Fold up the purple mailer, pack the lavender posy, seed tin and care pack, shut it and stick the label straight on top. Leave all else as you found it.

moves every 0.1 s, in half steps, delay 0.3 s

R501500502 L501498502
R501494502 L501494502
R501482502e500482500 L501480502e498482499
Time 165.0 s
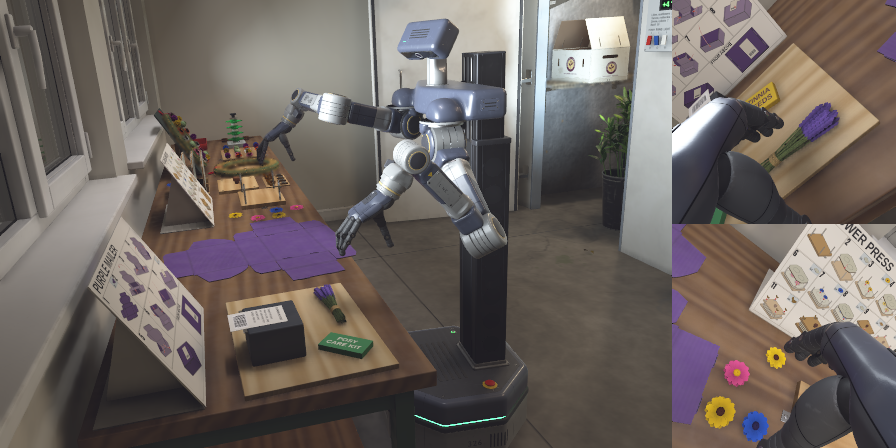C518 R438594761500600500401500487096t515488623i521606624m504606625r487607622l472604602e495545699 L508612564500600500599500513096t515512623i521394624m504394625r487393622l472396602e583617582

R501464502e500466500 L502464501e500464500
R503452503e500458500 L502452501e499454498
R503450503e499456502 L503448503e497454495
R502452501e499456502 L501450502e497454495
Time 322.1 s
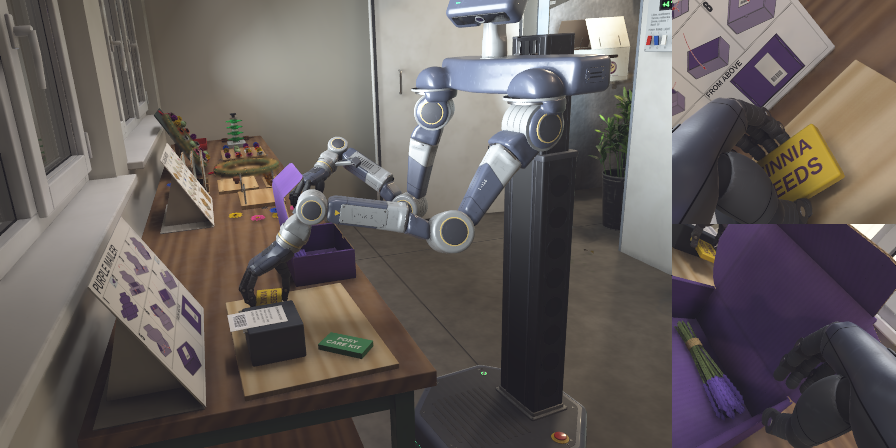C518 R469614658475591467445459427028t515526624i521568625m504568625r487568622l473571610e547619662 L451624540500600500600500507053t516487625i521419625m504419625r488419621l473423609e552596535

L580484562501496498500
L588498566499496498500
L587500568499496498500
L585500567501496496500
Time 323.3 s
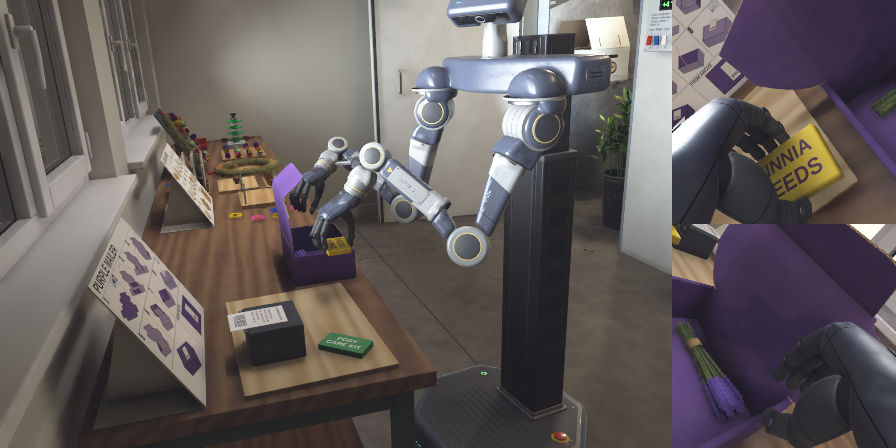C518 R469614658475591467445459427028t515526624i521568625m504568625r487568622l473571610e547619662 L490615585503600501599497517053t516487625i521419625m504419625r488419621l473423609e564610549

L483508591501496498500
L481508590500496500500
L483508584502496501500
L492504552
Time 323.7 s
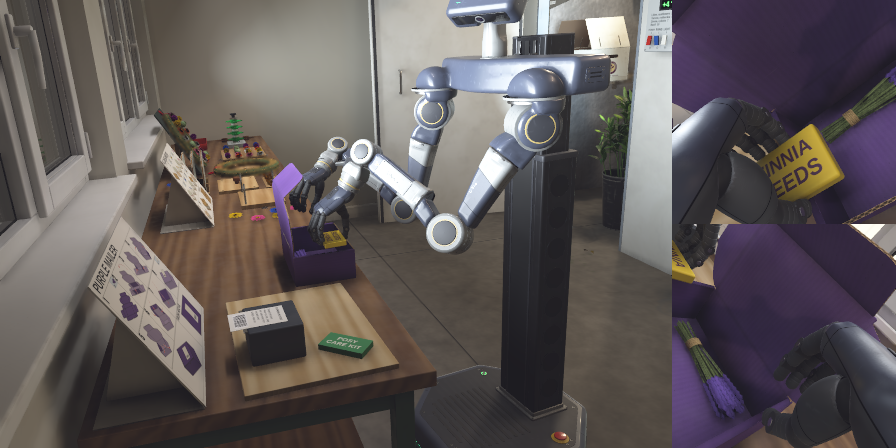C518 R469614658475591467445459427028t515526624i521568625m504568625r487568622l473571610e547619662 L487617603505600501598495519054t515487625i521419625m504419625r488419621l473423609e558606556

hold
L502498499
hold
hold
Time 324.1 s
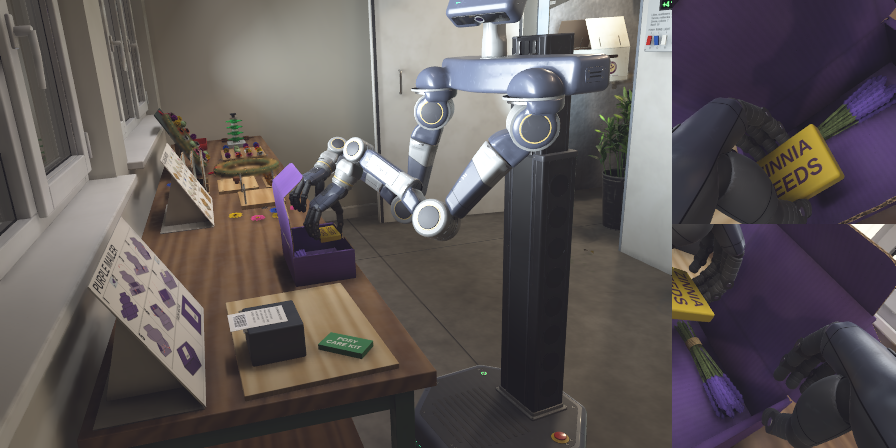C518 R469614659475591467445459427028t515526624i521568625m504568625r487568622l473571610e547619662 L484619618505600501597495522054t515487625i521419625m504419625r488419621l473423609e552600566

hold
L501528498
L502558499e515516490
L505568497
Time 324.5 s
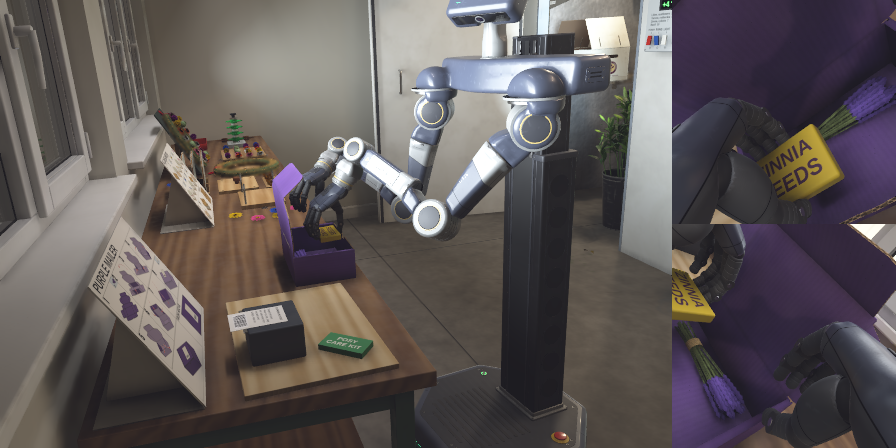C518 R469614658476591467445459427028t515526624i521568625m504568625r487568622l473571610e547619662 L484619617505600502598495522054t515487625i521419625m504419625r488419621l473423609e552600566

L504564499
L506562500
L508556500
L499532498
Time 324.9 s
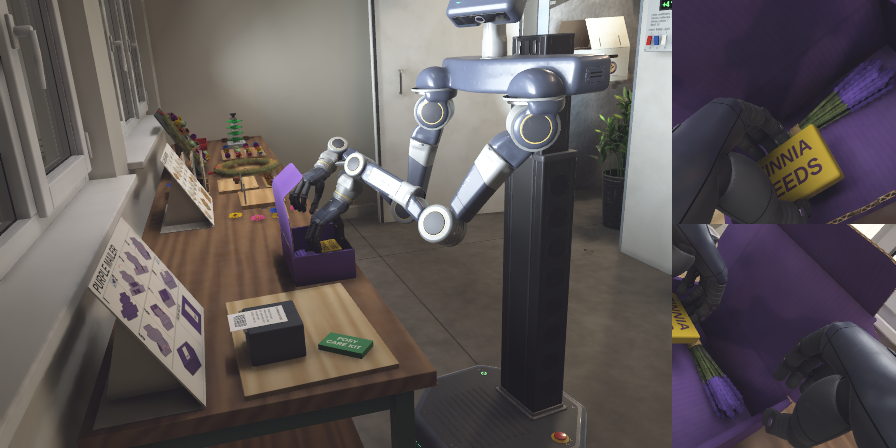C518 R469614658475591467445459427028t515526624i521568625m504568625r487568622l473571610e547619662 L484631617505600501598494521054t515487625i521419625m504419625r488419621l473423609e555603565

L489508495
L499498498
L514502502
L516510502
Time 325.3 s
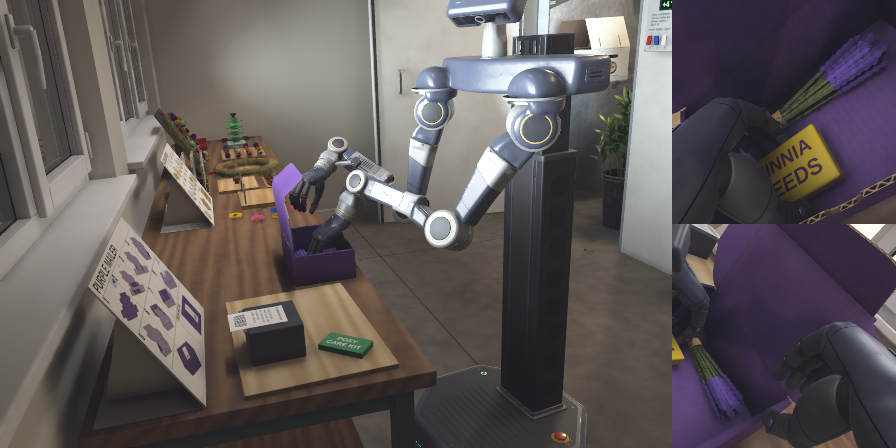C518 R469614658475591467445459427028t515526624i521568625m504568625r487568622l473571610e547619662 L484641617505600501598495521054t515487625i521419625m504419625r488419621l473423609e559606564

L508516500
L504512499
L502504501
hold
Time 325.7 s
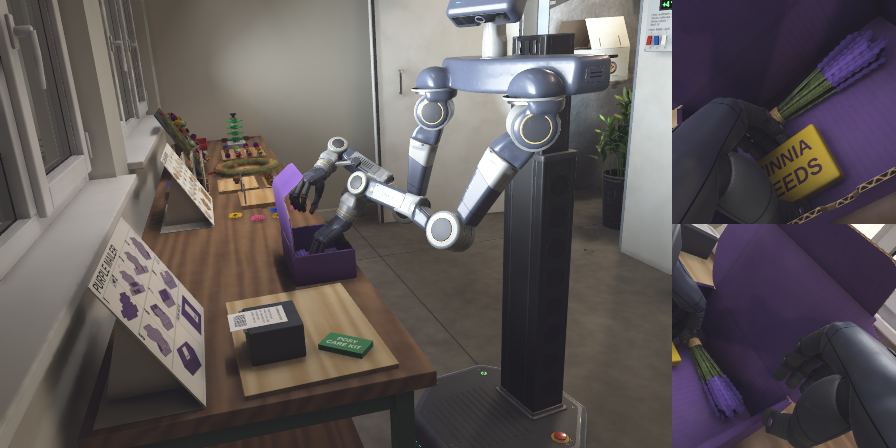C518 R469614658475591467445459427028t515526624i521568625m504568625r487568622l473571610e547619662 L485642618505600502598495521054t515487625i521419625m504419625r488419621l473423609e560607564

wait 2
L502500499t500491499i499504500m500503500
L502498499t500497500i500501500m500501500r500501500
L501496498t500501500i500499500m500499500r500499500l500499500
L501492498t500502500i500498500m500498500r500497500l500497500
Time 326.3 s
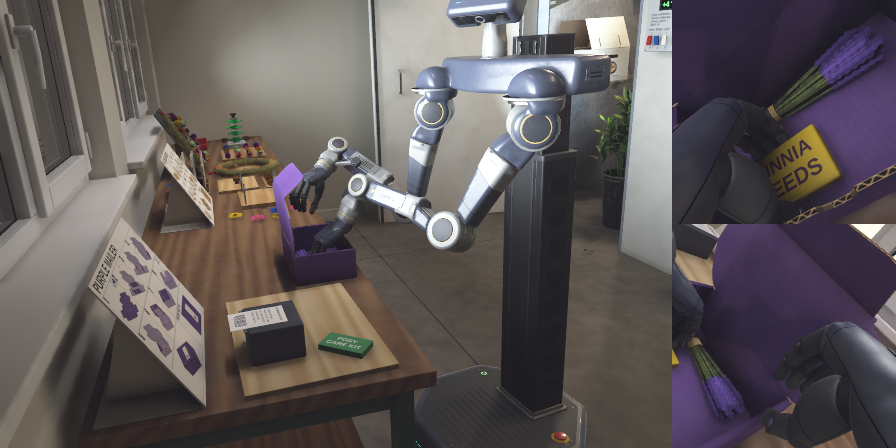C518 R469614658475591467445459427028t515526624i521568625m504568625r487568622l473571610e547619662 L485643618505600501598495521053t515488625i521419625m504419625r488419621l473423609e560607564

L502484499t500503500i500497500m500497500r500496500l500496500
L502470499t500504500i500496500m500496500r500495500l500495500
L497440497l500496500
L493412496t500503500l500496500
